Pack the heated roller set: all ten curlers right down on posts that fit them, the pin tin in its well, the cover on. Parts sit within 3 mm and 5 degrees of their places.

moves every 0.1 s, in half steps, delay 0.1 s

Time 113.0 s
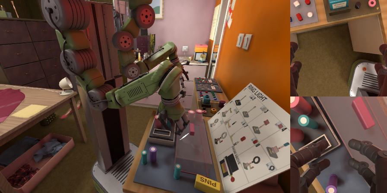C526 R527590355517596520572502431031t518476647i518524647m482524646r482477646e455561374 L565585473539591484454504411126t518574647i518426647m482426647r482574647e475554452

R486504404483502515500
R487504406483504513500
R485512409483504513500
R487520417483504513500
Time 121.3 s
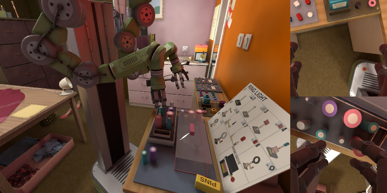C526 R514585397508600499514497401038t518473646i518527647m482527646r482473647e437540387 L565585473539591483454504412126t518574647i518426647m482426647r482574647e476555453

R485522401496522483500
R485524401498522482500e452526506
R487524400497522480500e458528513 Le498494499
R487522402497522480500e466522519
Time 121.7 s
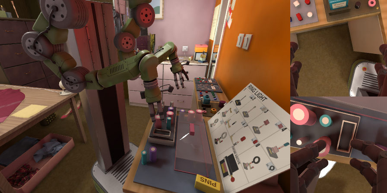C526 R512590375521598495496496400038t518473646i518527647m482527646r482473647e426545387 L565585473539591484454504412126t518574647i518426647m482426647r482574647e476556453

R486522403499522480500e475516523 Le498496500
R485526401499522480500
R488522404499522482500
R489518424500518485500
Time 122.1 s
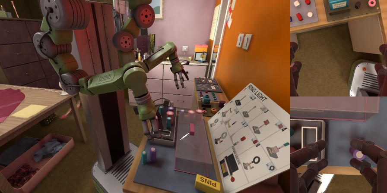C526 R509595351535593491477499403038t518473646i518527647m482527646r482473647e420550393 L565585473539591484454504411126t518574647i518426647m482426647r482574647e475555453

R493512448499512490500
R497506474499506494500
hold
hold
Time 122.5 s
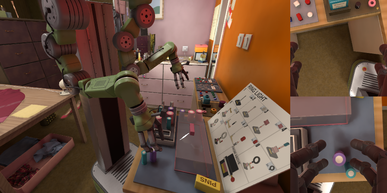C526 R508597344539592489472500404038t518473646i518527647m482527646r482473647e421551394 L565585473539591484454504411126t518574647i518426647m482426647r482574647e475555453

hold
hold
hold
R502500500
hold
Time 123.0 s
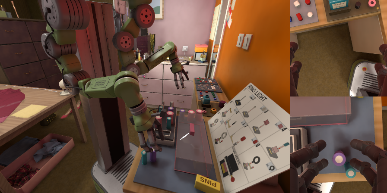C526 R508597344539592488472500404038t518473646i518527647m482527646r482473647e421551394 L565585473539591484454504411126t518574647i518426647m482426647r482574647e475555453

hold
hold
R498516500
R498534500500498498500
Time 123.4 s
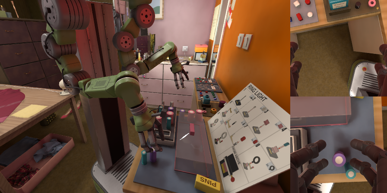C526 R508598344539592489472500404038t518473646i518527647m482527646r482473647e421551394 L565585473539591484454504411126t518574647i518426647m482426647r482574647e475555453

R498536500
R498530500
R500518502
hold
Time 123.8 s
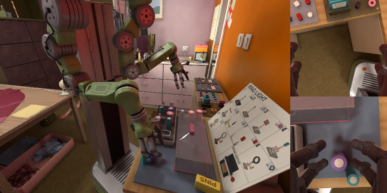C526 R508605344539591489473500404038t518473646i518527647m482527646r482473647e420552394 L565585473539591484454504411126t518574647i518426647m482426647r482574647e475555453

R498500500
Rt500502500i500497500m500498500r500503500
Rt500505500i500495500m500495500r500505500
Ri500495500r500505500
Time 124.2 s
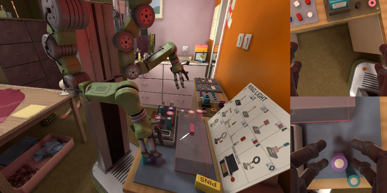C526 R508605344539591489473500404034t518475646i518525647m482526646r482475647e420552395 L565585473539591484454504411126t518574647i518426647m482426647r482574647e475555453

Rt500504500i500495500m500495500r500505500
Rt500501500i500499500m500499500r500501500
Rt500508498i500487496m500488497r500513496
Rt500517493i500476489m500476490r500525489
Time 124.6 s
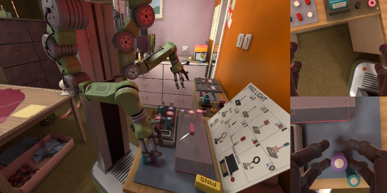C526 R508605344539591489473500404023t518480646i518519646m482521646r482480646e420552395 L565585473539591484454504411126t518574647i518426647m482426647r482574647e475555453

Rt500522490i500469484m500468484r500533483
R500496500t500495503i500509504m500499501r500499501
R500478500t500489505m500499501
R498456500
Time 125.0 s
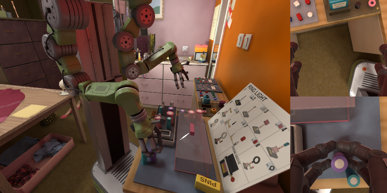C526 R508603344539591489473500404011t518485645i518512645m482522647r482480647e420552394 L565585473539591484454504411126t518574647i518426647m482426647r482574647e475555453

R499428502
R502408508500496500500m500497500
R506404523500490500500
R509412545500484502500m500496500r500502500
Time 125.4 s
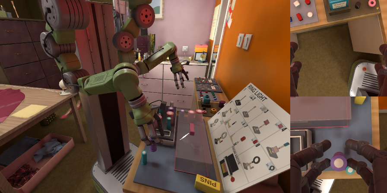C526 R509587345540591489475500403022t518481646i518519647m482521647r482479647e421549394 L565585473539591484454504411126t518574647i518426647m482426647r482574647e475555453

R516438570502482501500m500496499r500503499e497486488 Le500498500
R521462590502480500500
R522486602500480500500r500504499
R522500604500480500500r500504499
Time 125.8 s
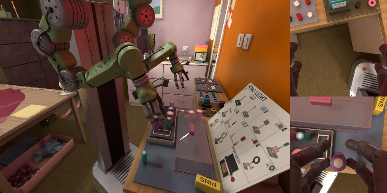C526 R512575362541591494488499401022t518481646i518519647m482520647r482478647e420545392 L565585473539591484454504411126t518574647i518426647m482426647r482574647e475554452

R522504604502480500500m500496498r500505498
R524504603502480500500
R525504605502480500500r500505498
R523506606502480501500r500505499
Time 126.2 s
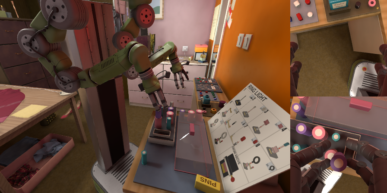C526 R518576387541591501504499400022t518481646i518519647m482520647r482479647e420545386 L565585473539591484454504411126t518574647i518426647m482426647r482574647e475554452

R523506606502480501500e535508491 Le500498500
R523504606502480500500r500506499e540510496 Le500496500
R523504606502480500500
R522504604502480500500m500495498
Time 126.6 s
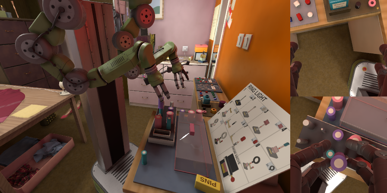C526 R523578410540591506519499402022t518481646i518519647m482521647r482480647e429546385 L565585473539591484454504412126t518574647i518426647m482426647r482574647e475554452

R523504606502480500500
R522504602502480500500m500494498r500506498
R518504580502484500500
R512502555502488500500
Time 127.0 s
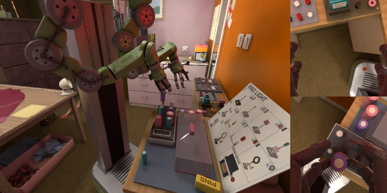C526 R527578429539591511531499405022t518481646i518519647m482521646r482480647e437546389 L565585473539591484454504411126t518574647i518426647m482426647r482574647e475554452

R505502528m500494499
Rm500493499
Rr500507498
R498498499
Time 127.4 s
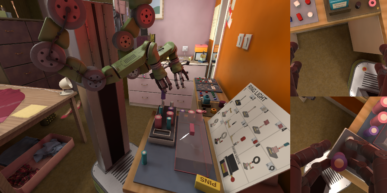C526 R529579435539591513534499406022t518481646i518519647m482521647r482480647e440546391 L565585473539591484454504411126t518574647i518426647m482426647r482574647e475554452

hold
Rm500492498
hold
R500506498m500492497
R500516498
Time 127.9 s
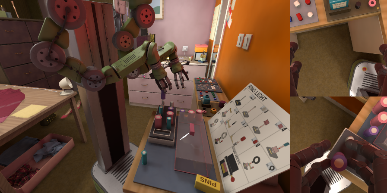C526 R529579435539591514534500406022t518481646i518519647m482520647r482480647e440546391 L565585473539591484454504411126t518574647i518426647m482426647r482574647e475554452

R500522498m500492497
R500526498
R500540498r500508498
R498556500
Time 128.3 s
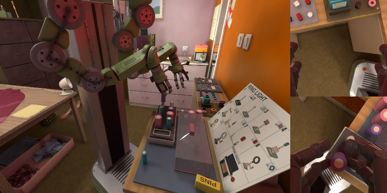C526 R529586434538591514534500406022t518481646i518519647m482520647r482480647e439548390 L565585473539591484454504411126t518574647i518426647m482426647r482574647e475554452

R498554500m500492498
R498540499t500498501i500502500m500493498r500507498
R498520499t500493500i500507500m500499498r500501498
R498506499t500491500i500510500m500503498r500496498
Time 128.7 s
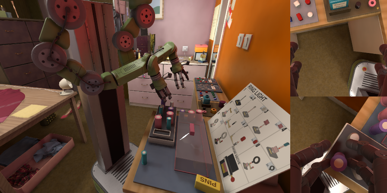C526 R529595434538591514534500406027t518478647i518521647m482520646r482479647e438550389 L565585473539591484454504411126t518574647i518426647m482426647r482574647e475554452

Ri500508500m500505498r500495498
Rt500496500m500506500r500494499
R498500500m500506501r500495501
Rr500496502
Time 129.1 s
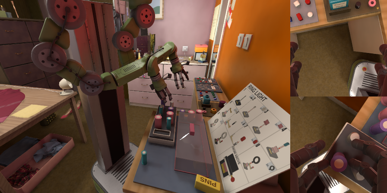C526 R529595434539591514534500406042t518471647i518529647m482526645r482473645e438550389 L565585473539591484454504411126t518574647i518426647m482426647r482574647e475554452

Rm500503501
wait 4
R498498499
hold
hold
R498482499
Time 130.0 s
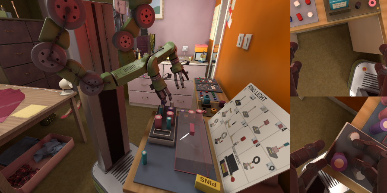C526 R528595434539591514534500406042t518471647i518529647m482529646r482471647e437550389 L565585473539591484454504411126t518574647i518426647m482426647r482574647e475554452

R503464497t500499500i500501500m500502500r500498500
R524456490501496498500
R548460479503494497500t500499500r500499500
R571482470503492495500i500501500
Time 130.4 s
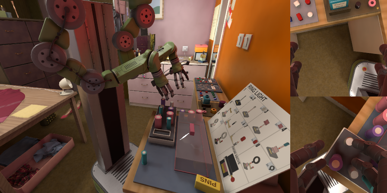C526 R532588433539591515536500407044t518470647i518530647m482530646r482470647e439549390 L565585473539591484454504411126t518574647i518426647m482426647r482574647e475554452

R584508466504490493500
R588520463504488493500
R588522463504490493500
R586522464504490491500
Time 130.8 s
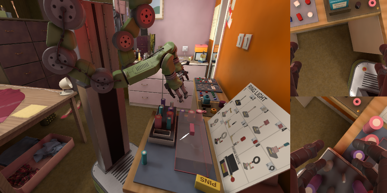C526 R551589425541589521543501410045t518470647i518530647m482531646r482470647e450548392 L565585473539591484454504411126t518574647i518426647m482426647r482574647e475554452

R586522464504490491500
R586522464504490491500
R582522465502490491500
R563516472502492491500
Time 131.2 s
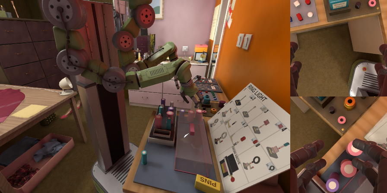C526 R572595417544585527551501414045t518470647i518530647m482531646r482470647e468546391 L565585473539591484454504411126t518574647i518426647m482426647r482574647e475554452

R543510481
R518506489501498496500
hold
R496498501
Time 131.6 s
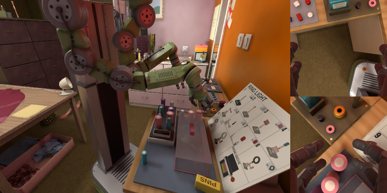C526 R578596414546584529553501415045t518470647i518530647m482531646r482470647e472546390 L565585473539591484454504411126t518574647i518426647m482426647r482574647e475554452

hold
R498502500
R498518500498500500500
R498530500
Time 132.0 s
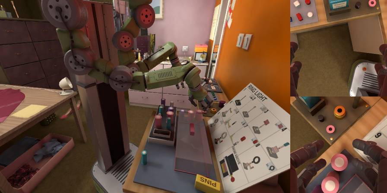C526 R578598414546584529553500415045t518470647i518530647m482531646r482470647e472546390 L565585473539591484454504411126t518574647i518426647m482426647r482574647e475554452

R496532501
R496528501
R496518501
hold
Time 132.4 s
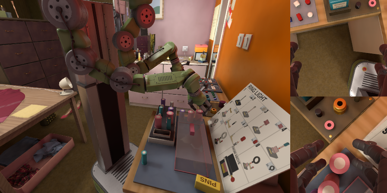C526 R578604415546584529553500415045t518470647i518530647m482531646r482470647e472547390 L565585473539591484454504411126t518574647i518426647m482426647r482574647e475554452

hold
Rt500503500i500497500m500498500r500503500
Rt500505500i500494500m500496500r500505500
Rt500505500m500496500r500505500
Rt500505500i500495500m500496500r500505500
Rt500503500m500496500
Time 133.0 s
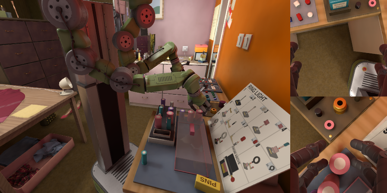C526 R578604415546584529553500415034t518475647i518525647m482527646r482474647e472547390 L565585473539591484454504411126t518574647i518426647m482426647r482574647e475554452

Rt500503500i500495499r500505499
R498496500t500508498i500487496m500488497r500513496
R498482500t500499500i500501500m500496500r500501500
R498462500t500498500i500504501
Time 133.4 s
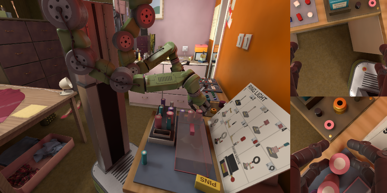C526 R578604415546584529553500415020t518481646i518517645m482525646r482478646e472547390 L565585473539591484454504411126t518574647i518426647m482426647r482574647e475554452

R496438501t500496501m500496500
R492416502
R476412510m500496499r500503499
R457420519
